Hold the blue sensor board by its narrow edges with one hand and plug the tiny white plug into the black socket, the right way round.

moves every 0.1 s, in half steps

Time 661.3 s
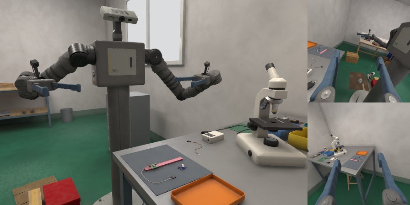C510 R415520433586507449449500414124e317535536 L540520516416507447446487583124e555551614

hold
Re486478497
Re466446490
Re452420483
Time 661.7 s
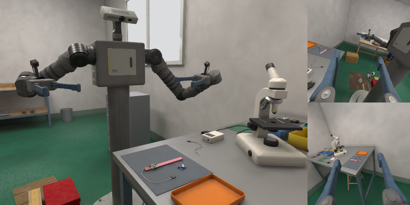C510 R415520433586507449449500414124e314532535 L540520516416507447446487583124e555551614

Re453414480
Re461420479
Re470430480
Re477440481
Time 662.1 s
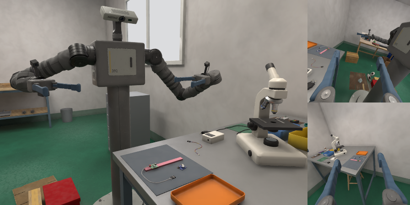C510 R415521433586507449449500414124e307518532 L540520516416507446446487583124e555551614

Re482448483
Re485454484
R505502496500504500500e491462482
R517508482500514500500
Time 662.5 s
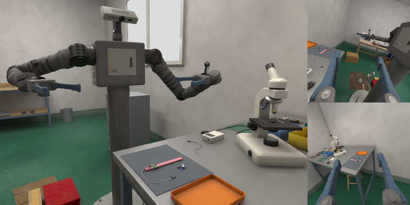C510 R415521433585507448448500415124e304509529 L540520516416507447446487583124e555551614

R534516467500526500500
R548522453500538500500
R555526445500546500500e525502391
R551524449501544502500e531496379
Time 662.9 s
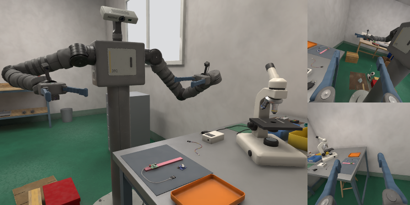C510 R423525425572507431431501428124e306509517 L540520516416507447446487583124e555551614

R541518457501538502500e534492387
R528514463501532502500
R525514466500530500500
R525516466500528500500e556586458
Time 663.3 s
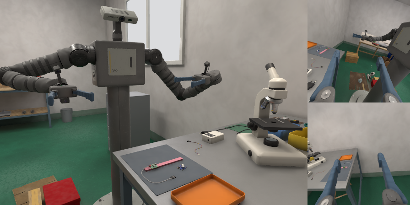C510 R429527418557507418418500443124e312511500 L540520516416507447446487583124e555551614

R537520459500534500500e589650475
R551526449503542501500e634686478
R568532440503548503500e682694469
R584538436506552504500e721674464
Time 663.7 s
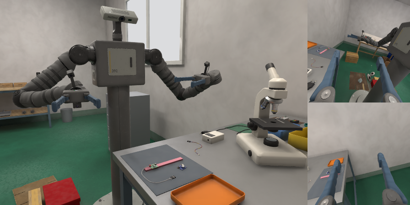C510 R437532408534508406406500466124e332539496 L540520516416507447446487583124e555551614

R603544439514544507460
R620548449523526510460
R629550463531506513460
R633552472538490515500
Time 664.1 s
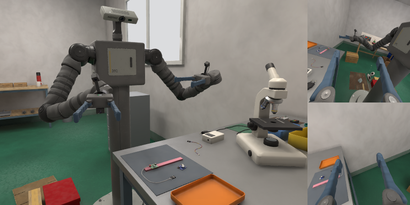C510 R457540400520523405402498479106e368556487 L540520516416507447446487583124e555551614

R636554479544480517463
R637556481545476516500
R637556481547474515500
R637556481547474515500
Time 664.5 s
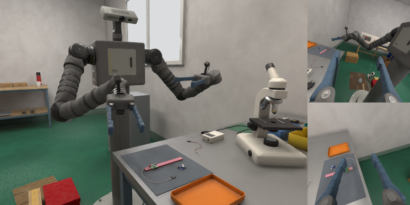C510 R482550396528549417406496466080e388553477 L540520516416507447446487583124e555551614

R634556480547476515500e627454461
R631558481547476515500e650464491
R615566486539478512500e649480521
R585578491532484509500e626496544
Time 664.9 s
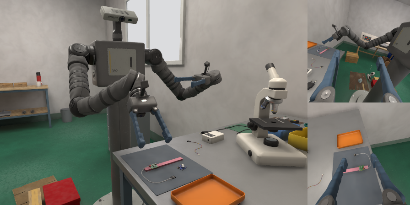C510 R504559393533570437412498452080e413546473 L540520516416507447446487583124e555551614

R550584495519490505500e588510553
R520576496e554522554
R503558497e529524544
R495536498
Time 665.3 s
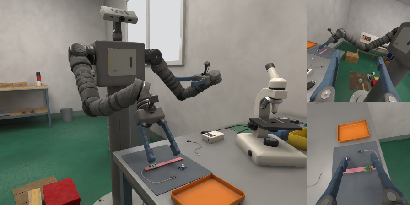C510 R509570393534575443414500449080e426548481 L540520516416507447446487583124e555551614

hold
hold
hold
hold
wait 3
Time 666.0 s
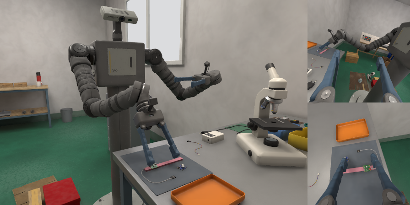C510 R508572392534574442414500450080e426549483 L540520516416507447446487583124e555551614

R497508499
R497516499e508508514
R497522499e513510521
R498526501e514510524
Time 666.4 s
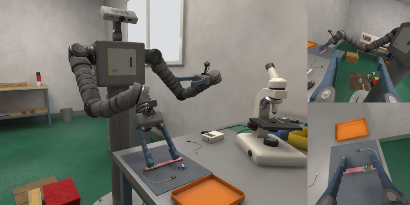C510 R508574392534574442414500450080e427550484 L540520516416507447446487583124e555551614

R498524501
R498520501
R497510503
R495504509500496500500
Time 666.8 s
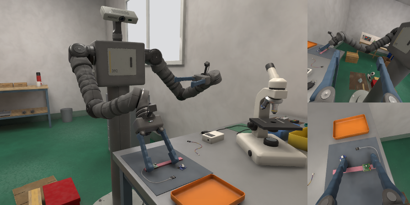C510 R508577392534574442414500450080e428551487 L540520516416507447446487583124e555551614

R495500515500488500500e493514514
R494500517500480500500e496516521
R496502521500476500500e500516526
R496502521500474500500e502514525
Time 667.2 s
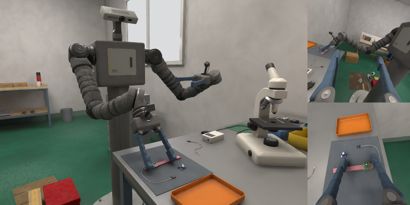C510 R507577395538574445418500443080e427553490 L540520516416507447446487583124e555551614

R496502521500474500500e503512523
R496502521500474500500e505510522
R496504521501476502500e502508516
R497504519501480502500e501506513
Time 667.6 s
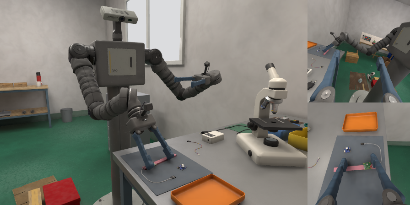C510 R506577399547574452428500430080e428555493 L540520516416507446446487583124e555551614

R497504514501484502500e501504508
R497502510500488500500e503502507
R500496506e503500503
R503488501e506496498
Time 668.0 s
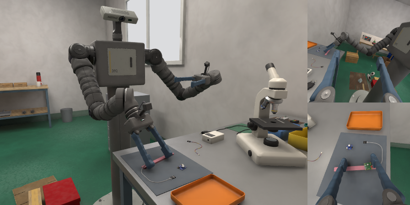C510 R506577401551574456434500425080e428556495 L540520516416507447446487583124e555551614

R504480498
R505474496
R505476496
R503480497
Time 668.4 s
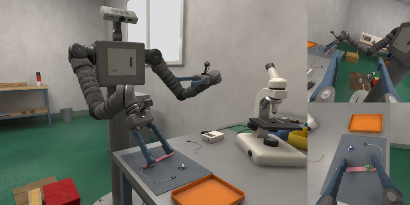C510 R507573400551574456434500425080e429555493 L540520516416507447446487583124e555551614

R501488497
hold
hold
hold
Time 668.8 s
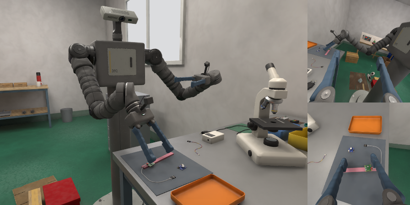C510 R507572400551574456434500425080e429554493 L540520516416507447446487583124e555551614

R519502492500500500460
R539504484500502500460
R564506472500504500460
R579506466500506500460
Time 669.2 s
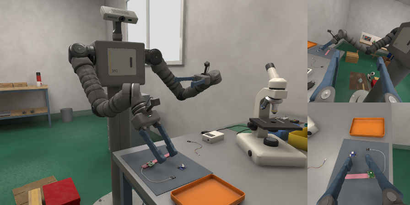C510 R514573397550574456433500425040e434551491 L540520516416507447446487583124e555551614

R582506467500506500464
R575506472
R560504478498504501500
R544502482
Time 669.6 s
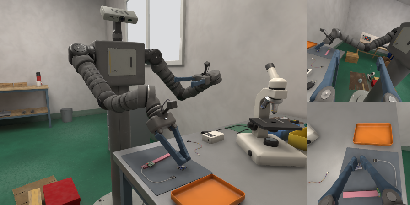C510 R525574392549575455432500427009e443541487 L540520516416507447446487583124e555551614

R527502491
hold
R504500498
hold
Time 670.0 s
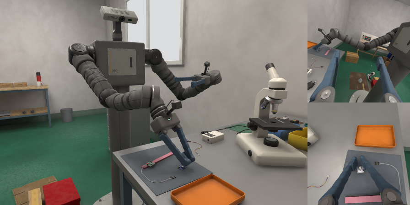C510 R528574391548574454431500427009e445538486 L540520516416507447446487583124e555551614

hold
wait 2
R500506500500502500500
R500512500
R500518500
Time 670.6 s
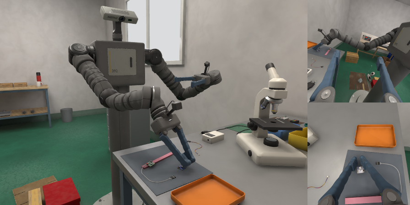C510 R528575391548574453431500428009e446538486 L540520516416507447446487583124e555551614

R499518498
R500518500
R500514500
hold
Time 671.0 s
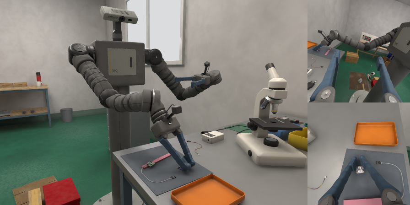C510 R528578390548574453431500428009e446538486 L540520516416507447446487583124e555551614

hold
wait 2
R500502500
R500504500
hold
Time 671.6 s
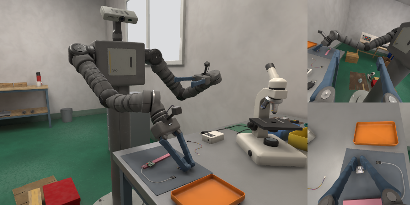C510 R528578390548574453430500428009e446538486 L540520516416507447446487583124e555551614

R500504500
R500504500
R500506500
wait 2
R495504504
R490504508
R484504515
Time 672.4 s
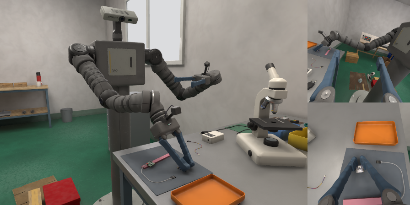C510 R528578391548574453430500428009e445539487 L540520516416507447446487583124e555551614

R479504522
R476506525
R474506526
R473508524
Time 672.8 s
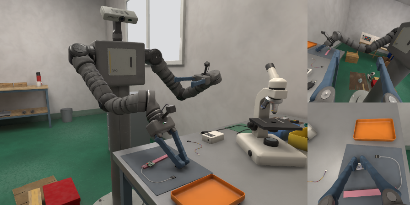C510 R524578395548574453430500428009e443544491 L540520516416507447446487583124e555551614

R473508524
R477508522
R479506522
R483508516
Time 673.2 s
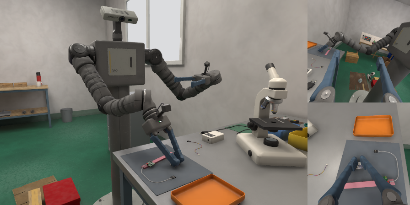C510 R521578398548574453430500428009e441548494 L540520516416507447446487583124e555551614

R486508512
hold
hold
hold
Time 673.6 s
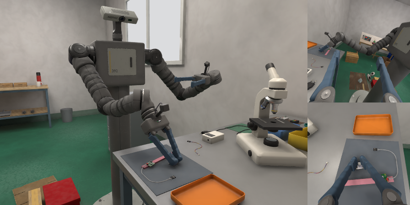C510 R520578399548574453431500428009e440549495 L540520516416507447446487583124e555551614

R496494502503500501523
R495482504506500504500
R491478506514500514500
R490484508522500523500
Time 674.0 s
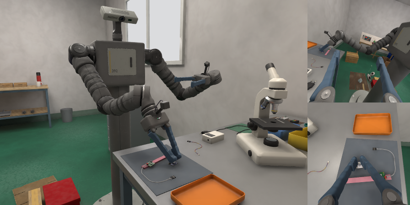C510 R519576400546577456430500428009e440548493 L540520516416507447446487583124e555551614

R487494512527500530500
R486500514531500533500
R484500513531500533500
R484500513531500533500
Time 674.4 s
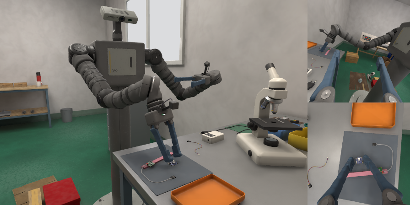C510 R516576402529591472430500428032e443537483 L540520516416507446446487583124e555551614

R484498513529502529500
R486498512526500526500
R489498511519500520500
R493498509515500516500
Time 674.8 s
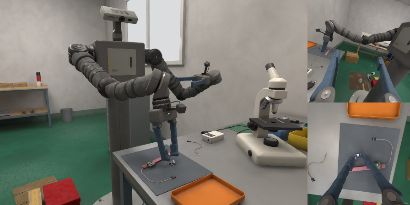C510 R514576404515598485430500428032e447523475 L540520516416507447446487583124e555551614

hold
R498498501504500505500
hold
hold
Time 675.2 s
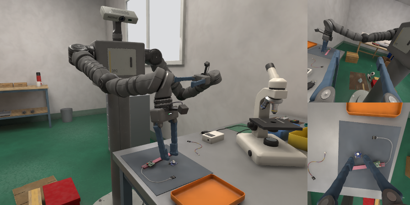C510 R514575405512599488430500428032e449518474 L540520516416507447446487583124e555551614

hold
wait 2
R505504496
R511506489
R514512488
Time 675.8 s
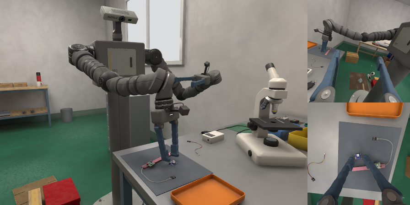C510 R515576404512599488430500428032e450516473 L540520516416507447446487583124e555551614

R514514488
R509518494
R506516498
R502512499499500498500
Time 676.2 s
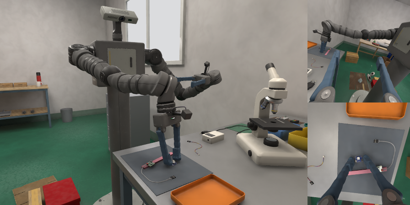C510 R516579403512599488430500428032e452509472 L540520516416507447446487583124e555551614

hold
hold
R500500500
hold
hold
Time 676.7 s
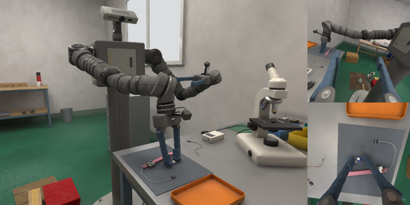C510 R516579403513598488430500428032e452510472 L540520516416507447446487583124e555551614

R500502500
R500506500
R500508500
hold
hold
